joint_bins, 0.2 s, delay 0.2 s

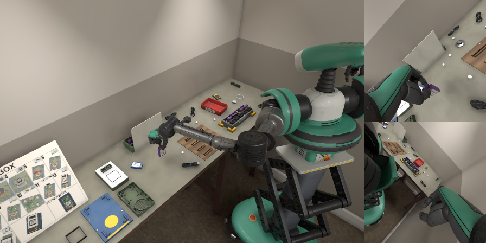R joints 135 122 -71 138 -49 100 166, 211 -331 322, 1 0 -100, 71 71 0, 3, tips 15 34 124, 16 60 125, 6 43 74, -10 40 66, -22 39 60. L joints 87 139 -90 104 108 -45 -19, 199 676 135, 0 1 -100, -92 -38 0, 1, tips 15 -35 124, 16 -57 125, 7 -45 63, -10 -42 56, -22 -42 51. Torso joints 224. Base. Camera -658 815 964, 76 -21 -62, -27 -96 0

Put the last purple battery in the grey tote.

128 127 129 127 129 128 129 8 128 128 128 128 128 128 128 128 128 128 128 128 128 128 128 113 123 140 157 92 135 189 0 128 128 128 128 128 128 128 128 128 128 128 128 128 128 128 127 128 128 128
